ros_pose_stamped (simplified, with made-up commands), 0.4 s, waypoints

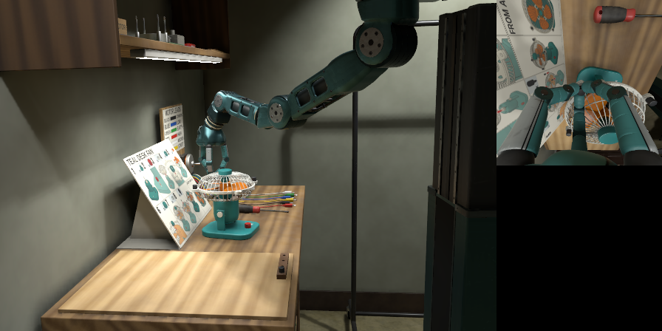R 508 -468 173, 0 1 -100, -79 61 0, 6, tips 0 -8 151, 12 7 151, -11 6 151. Base. Camera 383 1102 495, 1 -98 -19, -100 0 -3
pose: {position: {x: 0.5082, y: -0.4683, z: 0.1730}, orientation: {x: -0.441, y: 0.898, z: 0.002, w: 0.003}}
gripper: {position: 0.0061}
thumb: {thumb_x: 0.0000, thumb_y: -0.0084, thumb_z: 0.1509}
index: {index_x: 0.0115, index_y: 0.0067, index_z: 0.1515}
middle: {middle_x: -0.0107, middle_y: 0.0062, middle_z: 0.1512}
base: {forward: 0.0000, left: 0.0000, turn_left: 0.000}

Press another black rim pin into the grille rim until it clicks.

pose: {position: {x: 0.5086, y: -0.4663, z: 0.1690}, orientation: {x: -0.443, y: 0.897, z: 0.001, w: -0.002}}
gripper: {position: 0.0294}
thumb: {thumb_x: 0.0000, thumb_y: 0.0171, thumb_z: 0.1324}
index: {index_x: -0.0219, index_y: -0.0128, index_z: 0.1220}
middle: {middle_x: 0.0223, middle_y: -0.0128, middle_z: 0.1212}
